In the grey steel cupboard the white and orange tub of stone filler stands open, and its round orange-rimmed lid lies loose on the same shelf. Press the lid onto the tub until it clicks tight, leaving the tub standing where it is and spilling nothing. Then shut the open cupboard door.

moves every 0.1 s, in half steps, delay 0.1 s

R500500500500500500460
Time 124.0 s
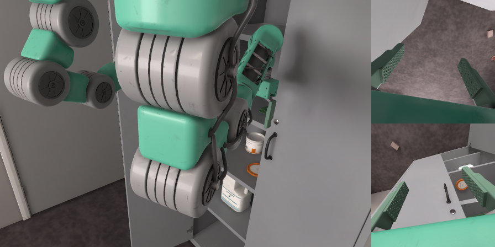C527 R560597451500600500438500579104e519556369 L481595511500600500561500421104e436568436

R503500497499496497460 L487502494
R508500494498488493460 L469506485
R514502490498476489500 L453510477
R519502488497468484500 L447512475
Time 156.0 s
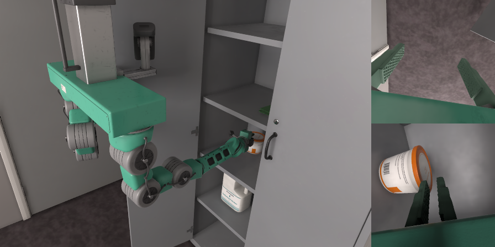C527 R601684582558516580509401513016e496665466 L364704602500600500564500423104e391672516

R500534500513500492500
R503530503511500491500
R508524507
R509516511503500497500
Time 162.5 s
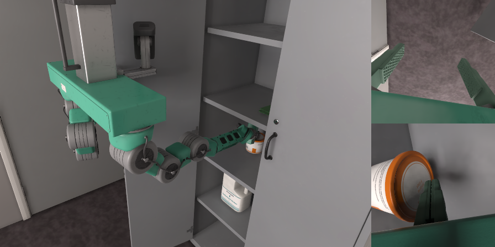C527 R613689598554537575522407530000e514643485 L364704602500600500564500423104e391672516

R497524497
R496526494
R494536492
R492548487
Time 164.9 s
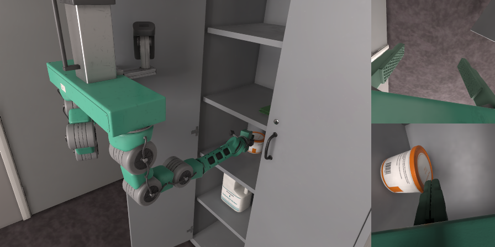C527 R602684582558518580510402514000e497664466 L364704601500600500564500423104e391672516

hold
hold
B499500500
B491501499
B479503498
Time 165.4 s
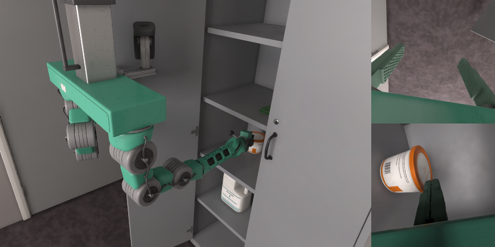C527 R602684582558517580510402514000e496665466 L364704601500600500564500423104e390672516

B465506498
B453508497
B445509496
B440509495
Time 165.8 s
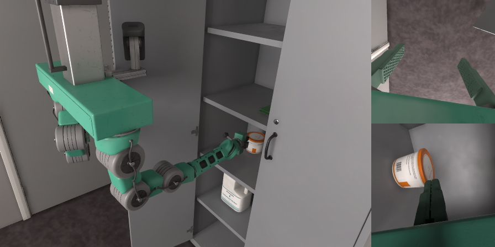C527 R588684572558517579510402514000e479665456 L350704594500600500563500422104e374672506

B440509496
B445509496
B452508496
B461507497
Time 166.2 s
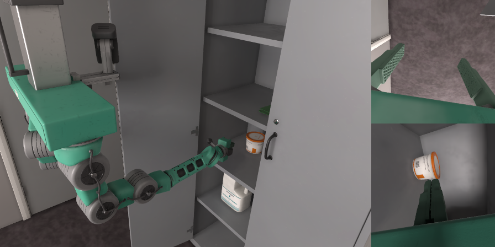C527 R566685556559518579511402514000e457665442 L329704581500600500562500421104e353672494

B474504498
B489502499
hold
hold
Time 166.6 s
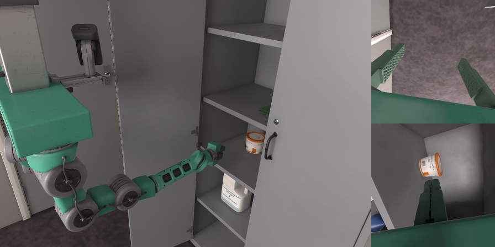C527 R558685550560518578511402514000e451665439 L321704576500600500561500421104e346672491

hold
hold
hold
hold
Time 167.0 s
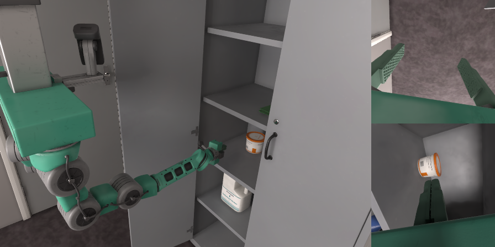C527 R559684551560518578511402514000e451665439 L322704577500600500561500421104e347672491

hold
hold
hold
hold
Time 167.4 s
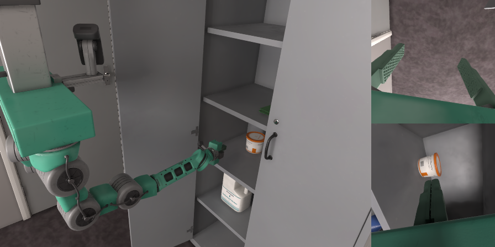C527 R559684551560517578511402514000e451665439 L322704577500600500561500421104e347672491

R487496483 L526498498499500497500
R471492461 L552496497498502495500
R454492436 L578494493498502493500
R446492422500500500540 L596494491497502490500
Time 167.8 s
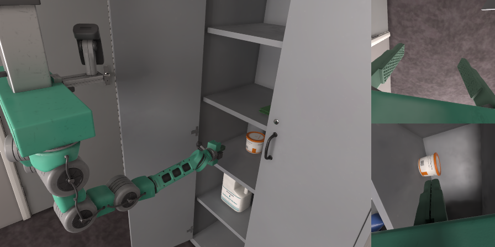C527 R556683546560517578511402514000e445666433 L329704577502600499561498421104e346672490

R448488412499504502540 L610494493498502489500
R459488403499508502540 L614492495496502486500e487496495
R476494397499512504540e437500438 L615492493496502486500
R491500391496516505540 L616490493496502488500
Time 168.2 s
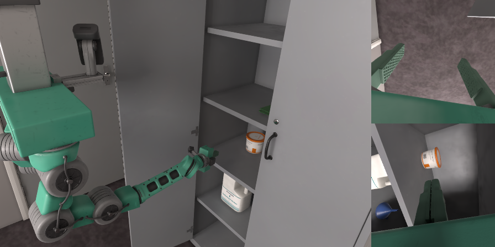C527 R546681528562519576512402514004e431667419 L350702576509600497560492420104e344671489

R507506386496522507540 L619494492498502489500
R517504388496524507540 L616490493498502487500
R522508387495526509540 L615490493496502486500
R524508386495528509540 L614490495496502486500e502508532
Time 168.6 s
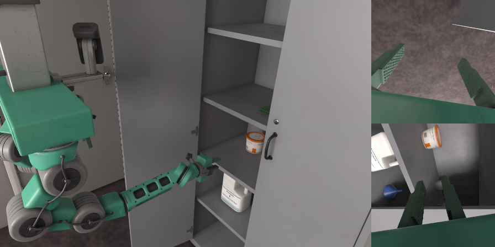C527 R547682506572524565519403515038e422665411 L374701574517598495557486419104e342675493

R523508385495528509540e479496487 L614492495496504486500e504502531
R523508383495528509540 L616490493498504487500e509500535
R521510384493526508540 L615492493498502489500e516508539
R521508384493526508534 L614490495498502489500e523516544
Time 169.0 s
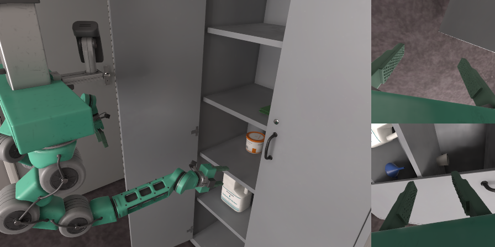C527 R552684482581531550528405514074e416664407 L396699572525597492554479419104e344675500

R521510384495526509500 L616492495496502486500e531522546
R520508386495528509500e489508496 L616488495496502486500e535520546
R519506388493526508500e492500497 L614490495496502486500e539516545
R517504394494524506500 L614488495498502487500
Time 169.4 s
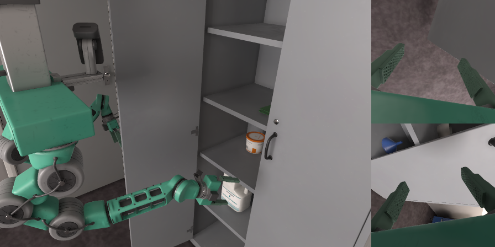C527 R555685459586538533536408512104e412665406 L420697571532594489551473418104e351679510

R513508412496520505500 L614490495498502487500
R509506436496516505500 L614490495498502487500
R506502464 L613490497496502488500
R505500487499504502500 L607490497498502489500
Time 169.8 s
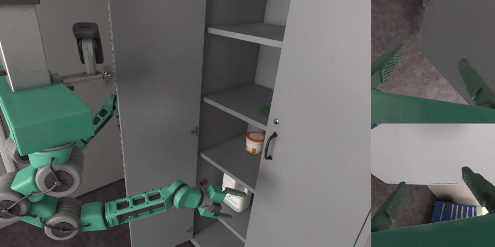C527 R558686443588542521541409510104e411665406 L442696569539591486547467418104e361680517

L590490497499500489500
L566494497499500491500
L536496500
hold
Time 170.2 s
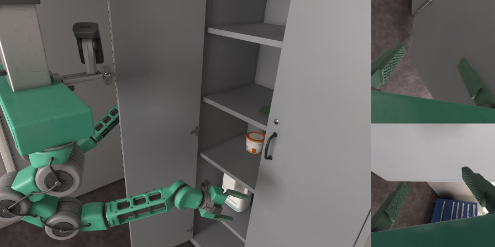C527 R558686442588543520542410509104e411665406 L459694568544588484545463418104e367679521

hold
hold
hold
L508498482503502499500
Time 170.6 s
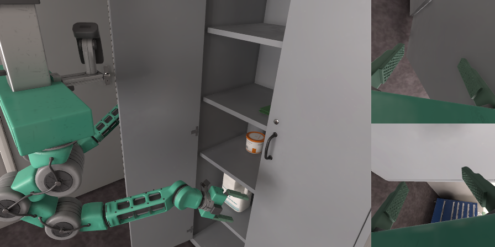C527 R558686442588543520542410509104e411665406 L459694568545588485545463418104e367679521

L516498461506506496500
L521496446513510494500
L523494438518512491500
L527490433522516491500
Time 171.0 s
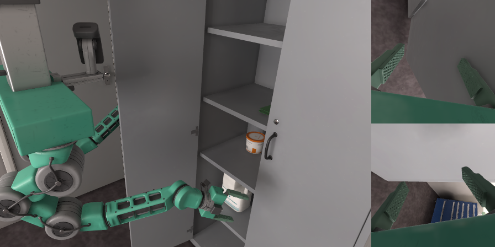C527 R558686442588543520542410509104e411665406 L462693561547588489540467414103e365681516

L532490426525520489500
L537488428527520488500
L542486432527520488500
L547486436527520490500
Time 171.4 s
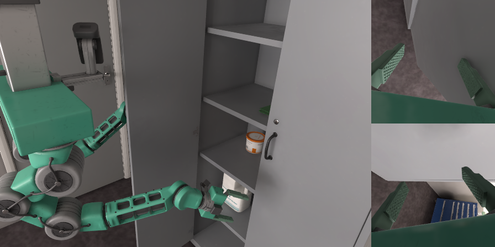C527 R558686442588543520542410509104e411665406 L469691547552585497526481405104e363684510

L554486436529520491500
R500500500 L562486437529518489500
L568486437529518489500
L573486442529518491500
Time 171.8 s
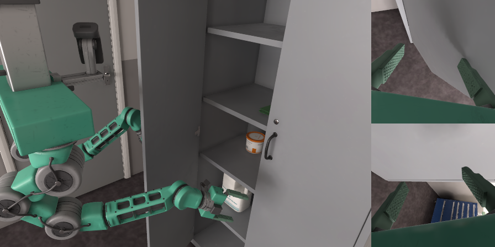C527 R558686442588543520542410509104e411665406 L480688534558581507513499401104e365684506

L580484447529518491500
L584484453529516489500
L586484458530516491500
L589484463530516491500
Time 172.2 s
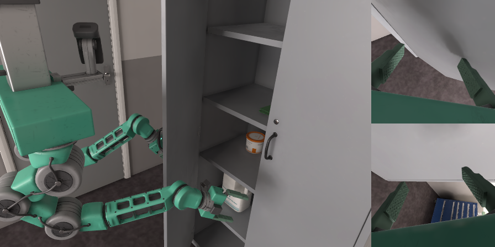C527 R558686442588543520541410509104e411665406 L496685524565575515502519402104e374682504

L591484468530514491500
L586484477531514490500
L580482481532514492500
L572484489532512492500
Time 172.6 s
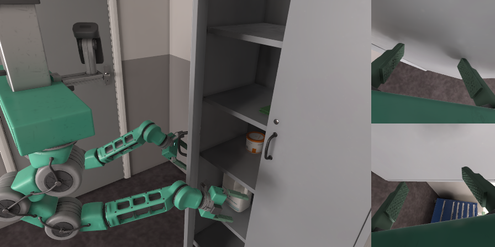C527 R558686442588543520541409509104e411665406 L514682517571567524493540409104e384678501

L568482492532512492500
L563482496530512493500
L556486498525510494500
L552488503523508495500
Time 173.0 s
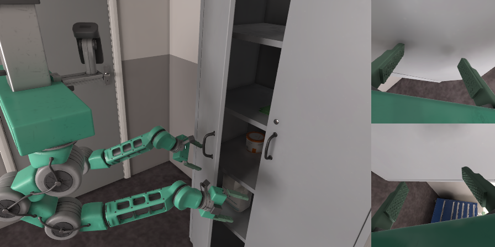C527 R558686442588543520541409509104e411665406 L528678515576557531488559420104e392675499

L551488505523506495500
L549486506523506495500
L544490507520506496500
L540492507518504496500
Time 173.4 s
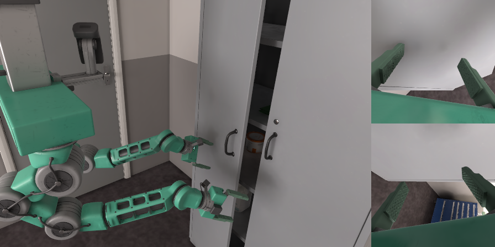C527 R558686442588543520541410509104e411665406 L538676516579550536487571431104e398671498

L539490509516504497500
L540490507516504497500
L541490510516504497500
L538492511516502497500
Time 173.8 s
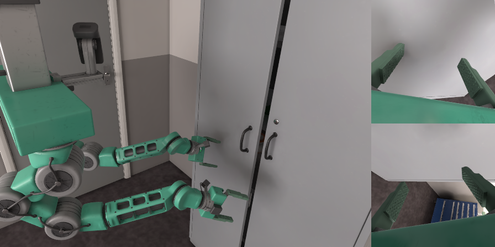C527 R558686442588543520542410509104e411665406 L546674518581544540487579440104e403667498

L534492512514502496500
L528494510511502498500
L524496510509502499500
L522494510509502499500
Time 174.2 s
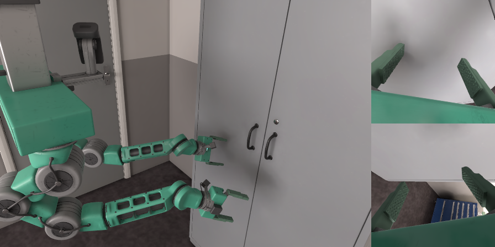C527 R558686442588543520542410509104e411665406 L553673520582538542487585448104e408663498

L522494510509502499500
L522494510509502499500
L520496509507502498500
L513498506
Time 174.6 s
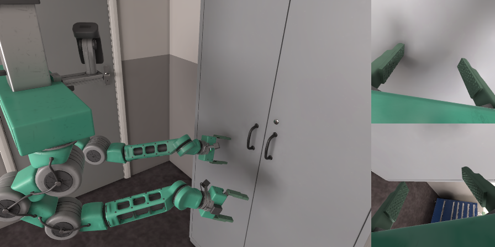C527 R558686442588543520542410509104e411665406 L557672522583535544487588454103e411659498

L509498505502500501500
hold
hold
hold
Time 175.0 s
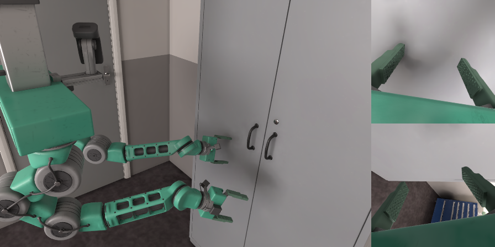C527 R558687442588543520542410510104e411665406 L557672522583534545488588455103e411659498

L489498494
L469498485
L445502475
L429504467
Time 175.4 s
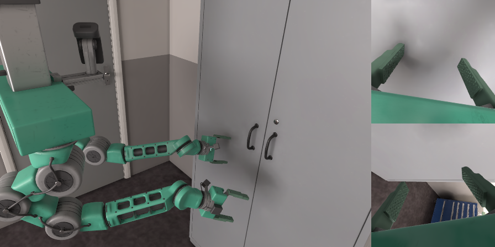C527 R559686442588542520541409509104e411665406 L554671521583534544488588455104e406665497

L423504465
L426500468
L438500472
L453500477
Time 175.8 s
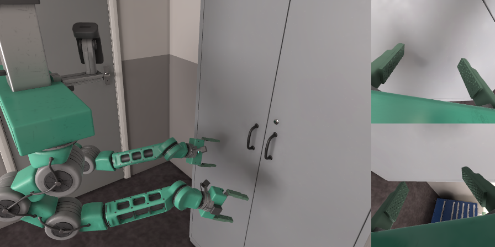C527 R558686442588543520542410509104e411665406 L539672514583534544487588455104e394675495

L472500488
hold
hold
hold
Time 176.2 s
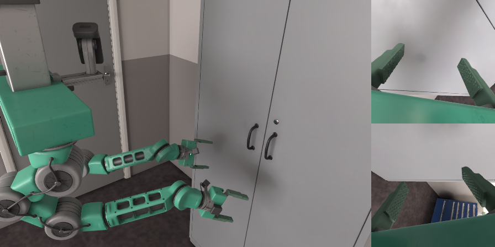C527 R558686442588543520542410509104e411665406 L534672512583535544487588455104e391677495

hold
hold
hold
hold
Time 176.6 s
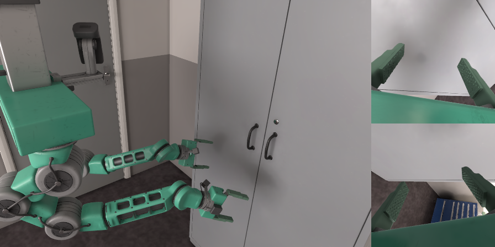C527 R558686442588543520542410509104e411665406 L534672512583535544487588455104e391676495

hold
hold
hold
hold
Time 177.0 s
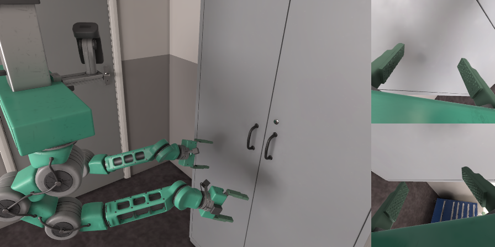C527 R558686442588543520542410509104e411665406 L534672512583534544487588455104e391676495

done
